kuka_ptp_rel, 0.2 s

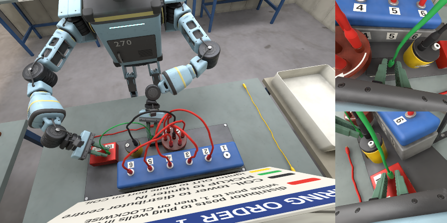R joints 96 34 -84 57 -57 57 -68, 661 -181 80, 19 69 -70, 96 -26 0, 19. L joints 100 23 -98 95 -146 60 76, 614 36 72, 69 -18 -70, -26 -97 0, 19. Torso joints 454. Base. Camera 934 93 765, -54 5 -84, 16 99 -4

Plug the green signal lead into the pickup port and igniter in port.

R: PTP_REL {A1 -0.01, A2 -0.13, A3 0.03, A4 -0.27, A5 0.05, A6 0.10, A7 -0.12}
R: GRIP(25.9)
L: PTP_REL {A1 -0.01, A2 -0.05, A3 0.00, A4 -0.15, A5 0.06, A6 -0.07, A7 -0.07}
L: GRIP(25.9)
